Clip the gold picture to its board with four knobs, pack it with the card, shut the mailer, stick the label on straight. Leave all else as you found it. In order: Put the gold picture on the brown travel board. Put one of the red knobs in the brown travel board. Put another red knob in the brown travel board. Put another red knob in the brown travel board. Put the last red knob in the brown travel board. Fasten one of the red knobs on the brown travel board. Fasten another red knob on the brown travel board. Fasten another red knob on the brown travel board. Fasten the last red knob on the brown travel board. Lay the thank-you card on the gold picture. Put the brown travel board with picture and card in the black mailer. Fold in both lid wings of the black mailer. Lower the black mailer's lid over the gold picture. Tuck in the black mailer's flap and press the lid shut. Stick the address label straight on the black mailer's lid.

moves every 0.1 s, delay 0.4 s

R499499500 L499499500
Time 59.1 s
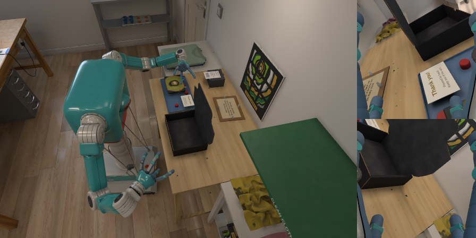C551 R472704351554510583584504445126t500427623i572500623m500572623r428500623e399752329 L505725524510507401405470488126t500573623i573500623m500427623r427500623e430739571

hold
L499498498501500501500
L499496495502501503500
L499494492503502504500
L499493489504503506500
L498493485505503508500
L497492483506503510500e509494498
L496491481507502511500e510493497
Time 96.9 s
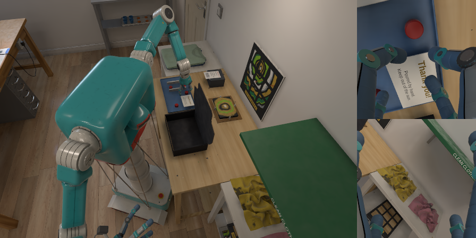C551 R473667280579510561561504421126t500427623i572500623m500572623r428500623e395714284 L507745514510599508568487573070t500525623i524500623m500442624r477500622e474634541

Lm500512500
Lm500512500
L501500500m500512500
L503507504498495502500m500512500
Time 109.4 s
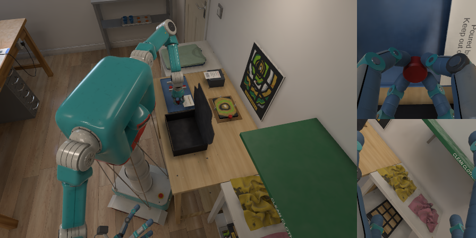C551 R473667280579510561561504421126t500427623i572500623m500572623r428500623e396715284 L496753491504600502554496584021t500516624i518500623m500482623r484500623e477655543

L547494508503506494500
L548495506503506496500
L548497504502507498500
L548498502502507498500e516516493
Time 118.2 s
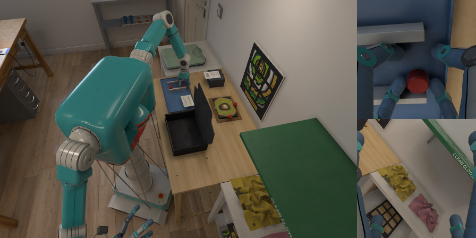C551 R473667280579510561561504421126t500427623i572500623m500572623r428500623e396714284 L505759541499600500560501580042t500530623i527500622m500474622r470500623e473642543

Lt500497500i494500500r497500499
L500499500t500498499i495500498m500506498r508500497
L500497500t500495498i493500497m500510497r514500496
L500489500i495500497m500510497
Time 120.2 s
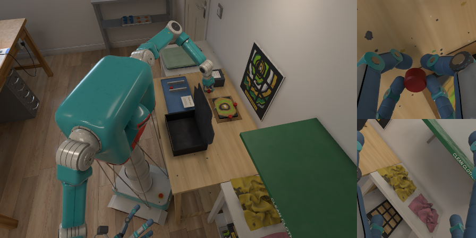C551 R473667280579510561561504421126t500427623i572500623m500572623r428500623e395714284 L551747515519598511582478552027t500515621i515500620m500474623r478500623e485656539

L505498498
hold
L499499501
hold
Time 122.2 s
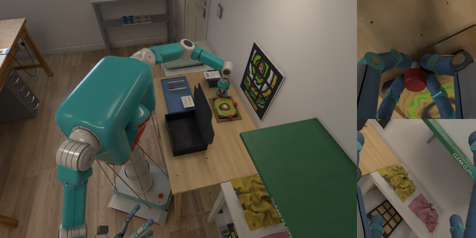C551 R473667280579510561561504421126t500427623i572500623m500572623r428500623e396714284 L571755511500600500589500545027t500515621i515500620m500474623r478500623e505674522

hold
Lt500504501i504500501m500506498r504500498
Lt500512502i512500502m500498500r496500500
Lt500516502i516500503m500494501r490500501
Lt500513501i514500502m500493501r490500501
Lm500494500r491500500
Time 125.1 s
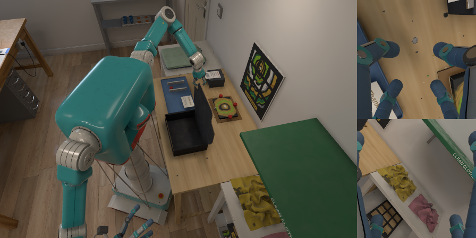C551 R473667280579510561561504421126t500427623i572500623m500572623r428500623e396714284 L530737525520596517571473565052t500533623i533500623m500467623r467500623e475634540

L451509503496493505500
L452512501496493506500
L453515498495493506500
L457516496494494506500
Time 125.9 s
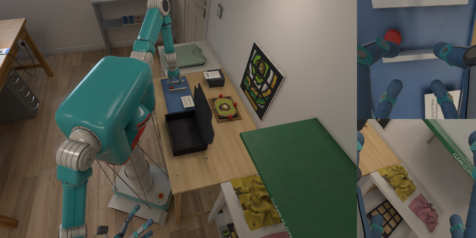C551 R473667280579510561561504421126t500427623i572500623m500572623r428500623e396714284 L486742529509599514556484582052t500533623i533500623m500467623r467500623e468620537

L501501502t500496500i496500500m500505500r503500500
L503511509496500502500t500495500i495500500r504500500
L504521515492501504500t500495500i495500500m500505500r504500500
L505522514493501503500t500496500i496500500m500504500r504500500
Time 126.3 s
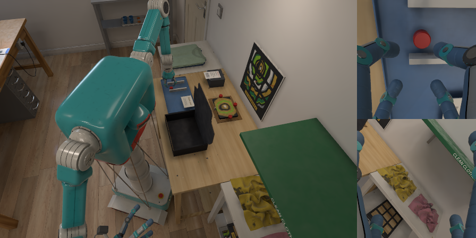C551 R473667280579510561561504421126t500427623i572500623m500572623r428500623e396714284 L479745528505599510554489584052t500533623i533500623m500467623r467500623e468621538

L504518509495500501500t500499500i499500500m500501500r501500500
L502514504t500496499i494500498m500507498r506500499
L500512502500500501500t500499500i499500500m500501500r502500500
L500510501500500501500t500497499i496500499m500504499r503500499
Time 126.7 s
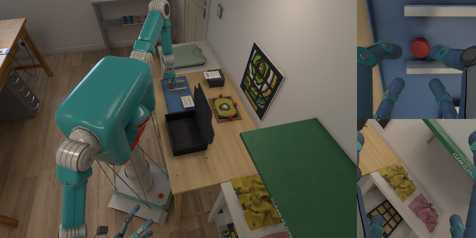C551 R473667280579510561561504421126t500427623i572500623m500572623r428500623e396714284 L480750532502600505554495584043t500528623i529500623m500471623r470500623e470626539

L500509500t500501501i501500501m500498501r500500501
L500505499
L500501500
Lt500501500m500499500
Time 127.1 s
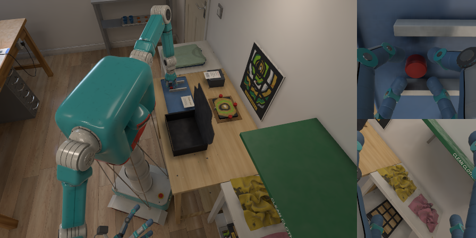C551 R473667280579510561561504421126t500427623i572500623m500572623r428500623e396714284 L481757534500600500554500584035t500525623i525500622m500476622r474500622e471633541

hold
Lt500496500i496500500m500505500r504500500
Li495500500r505500500
Lt500495500m500505500r505500500
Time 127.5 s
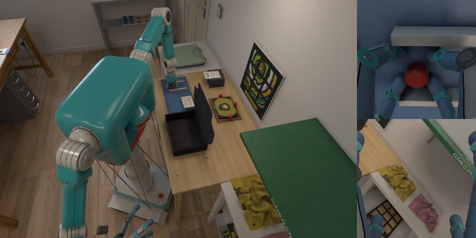C551 R473667280579510561561504421126t500427623i572500623m500572623r428500623e396714284 L481760534500600500554500584037t500525623i525500623m500474623r474500623e471636542

Lt500495500i495500500m500506500r506500500
Lt500495500i495500500m500500499r500500499
Lt500495500i495500500m500500499r500500499
Lt500495500i495500500
Lt500495500i495500500
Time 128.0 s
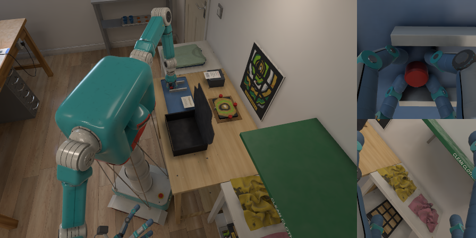C551 R473667280579510561561504421126t500427623i572500623m500572623r428500623e396714284 L481760534500600500554500584029t500520623i521500623m500478624r478500624e471636542

Lt500495500i495500500
Lt500495500i495500500
Lt500501500i495500500
Lt500498499i498500499m500502499r502500499
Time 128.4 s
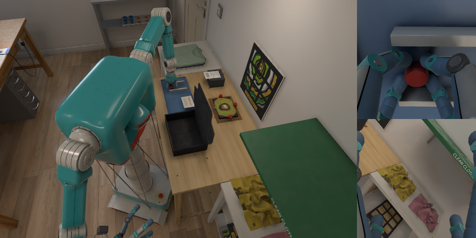C551 R473667280579510561561504421126t500427623i572500623m500572623r428500623e396714284 L481760534500600500554500584023t500514623i516500623m500478623r477500623e471636542

Lt500495497i494500496m500508497r507500497
Lt500492496i492500495m500509496r509500496
Lt500494497m500509497r509500497
hold
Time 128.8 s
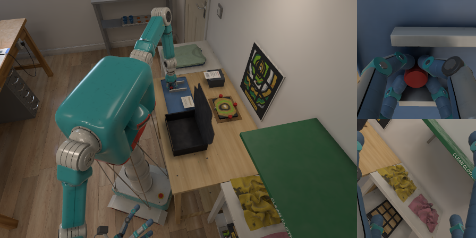C551 R473667280579510561561504421126t500427623i572500623m500572623r428500623e396714284 L481760534500600500554500584022t500512624i512500624m500477623r477500623e471635542

L500497500
L500490500
L502481499501501499500
L513475494504504496500
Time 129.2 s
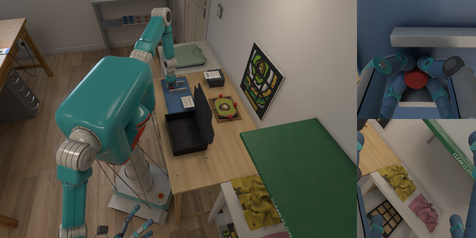C551 R473667280579510561561504421126t500427623i572500623m500572623r428500623e396714284 L481760534500600500554500584019t500510623i511500623m500478623r478500622e471636542

L526475488506507493500
L535478483507509491500
L538481479508510491500
L540485475507510493500
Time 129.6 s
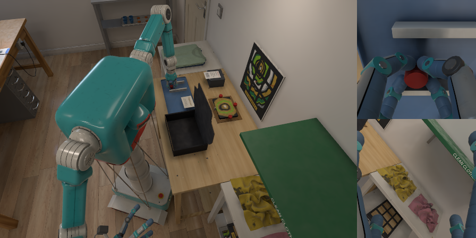C551 R473667280579510561561504421126t500427623i572500623m500572623r428500623e396714284 L483755534501600501556498583019t500510623i511500623m500478623r478500623e471632541

L540489473505511494500
L539493472503511496500
L539495470503511497500
L539497469502512498500
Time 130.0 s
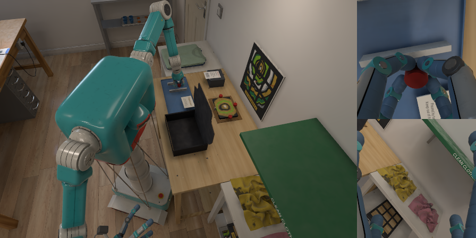C551 R473667280579510561561504421126t500427623i572500623m500572623r428500623e396714284 L499746526514598512565482573019t500510623i511500623m500478623r478500623e471626539

L538499469501512500500i494500497m499509497
L538500469500512502500m499509497
L537500468500512503500m499509497
L537501468499512504500m499509497e528534490
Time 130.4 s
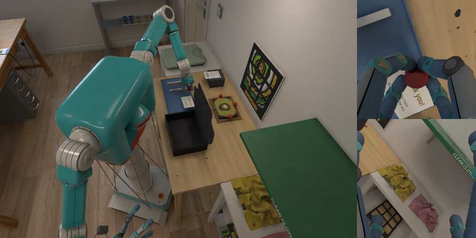C551 R473667280579510561561504421126t500427623i572500623m500572623r428500623e396714284 L516743513522597514576475560019t500510623i511500623m500478623r478500623e474634541

L538502468499513506500m499509497e530531485
L538503469498513508500m499509497e532530480
L536503469497513509500m498509497
L535501471497513510500m498509497r509499497
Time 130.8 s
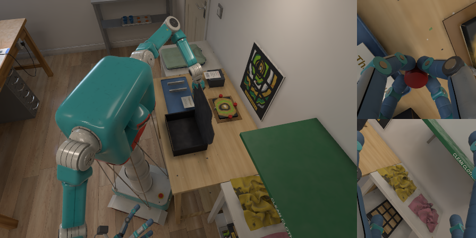C551 R473667280579510561561504421126t500427623i572500623m500572623r428500623e396714284 L533744499520598510586478545019t500510623i511500623m500478623r478500623e483650540

L531501475497512510500m498509497r509499497
L518500485498508506500m498509497r509499497
Li494499497m498509496
Li494499497m498509496r509499496
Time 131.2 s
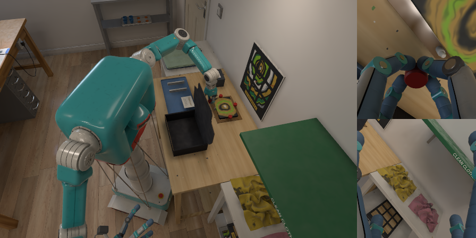C551 R473667280579510561561504421126t500427623i572500623m500572623r428500623e396714284 L550746485508600503596492528019t500510623i511500623m500478623r478500623e496663532

Li494499497m498509496r509499496
Li494499498m498509497
Li494499498m498509497r508499497
L502503503i494499497m498509497r508499497
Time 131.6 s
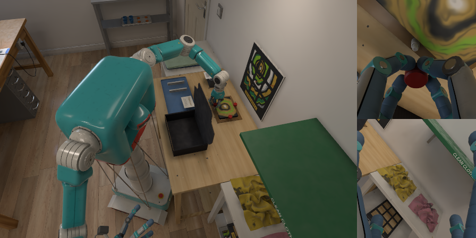C551 R473667280579510561561504421126t500427623i572500623m500572623r428500623e396714284 L556746479500600500598500519019t500510623i511500623m500478623r478500623e505669524

L505510507i494499497m498510496r508499497
L505514507i494499497m498510496r508499497
L502513504i494499497m498510496r508499497
L500511501i494499497m498509497r508499497
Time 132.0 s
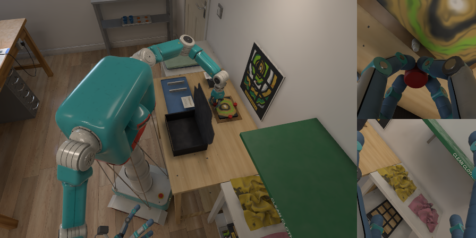C551 R473667280579510561561504421126t500427623i572500623m500572623r428500623e396714284 L556746479500600500598500519019t500510623i511500623m500478623r479500622e504669524

L499509500i494499497m498509497r508499497
L499508500i494499497m498509497r508499497
L500507500t500496498i494499497m498510496r508499497
L500505500i494499497m498510496r508499497
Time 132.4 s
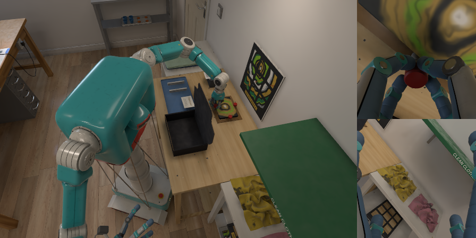C551 R473667280579510561561504421126t500427623i572500623m500572623r428500623e396714284 L558752482500600500598500519019t500510623i511500623m500478623r479500623e505672523

Li494499497m498509496r509499497
Li494499497m498509496r508499497
Li495499497m498509497r508499497
Li495499498m498509497r509499497
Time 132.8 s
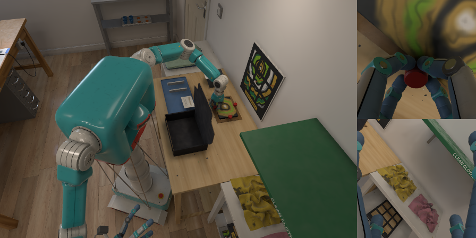C551 R473667280579510561561504421126t500427623i572500623m500572623r428500623e396714284 L558756482500600500598500519019t500510623i511500623m500478623r479500623e505674522

Lt500498499i497500499m499505499r504500499
Lt500500501i499500500m500501500r500500501
Lt500502500i501500500m500499500r498500500
Lt500503500i503500500m500497500r497500500
Lt500504499i504500499m500496499r496500499
Lt500512500i513500500m500492500r492500500
Lt500520500i518500500m500489500r488500500
Lt500520500i514500501m500493501
